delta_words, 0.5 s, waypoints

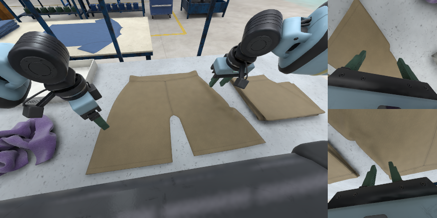R 219 308 345, -2 96 28, -100 1 -9, 35. L -224 321 194, 0 100 -1, -67 0 74, 89. Base. Head -8 55. Camera 412, 0 82 57, 100 0 0

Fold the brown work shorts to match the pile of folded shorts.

R left 75 away 28 tipaway 3 ccw 1 open 4 L right 3 down 2 near 28 tipnear 4 ccw 10 close 5 B500500500
